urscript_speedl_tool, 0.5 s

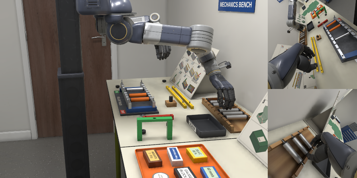R 395 442 1251, 0 99 -12, 40 -11 -91, 37, tips 15 21 124, 21 73 125, 4 73 125, -13 73 121, -27 75 109. L 146 308 1739, 0 100 0, -31 0 95, 26, tips 15 -26 125, 21 -67 126, 4 -67 125, -13 -68 122, -27 -69 109. Base. Camera 511, 0 28 96, 100 2 0

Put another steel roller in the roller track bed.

speedl(in_tool([0.047, 0.080, 0.030, -0.06, 0.00, 0.53]), a=5) # right
rq_move(157) # right
set_thumb([0.000, 0.000, 0.000]) # right
set_index([0.000, 0.000, 0.000]) # right
set_middle([0.000, 0.000, 0.000]) # right
set_ring([0.000, 0.000, 0.000]) # right
set_little([0.000, 0.000, 0.000]) # right
speedl(in_tool([0.000, 0.000, 0.000, 0.00, 0.00, 0.00]), a=5) # left
rq_move(187) # left
set_thumb([0.000, 0.000, 0.000]) # left
set_index([0.000, 0.000, 0.000]) # left
set_middle([0.000, 0.000, 0.000]) # left
set_ring([0.000, 0.000, 0.000]) # left
set_little([0.000, 0.000, 0.000]) # left
set_base([0.000, 0.000, 0.000])
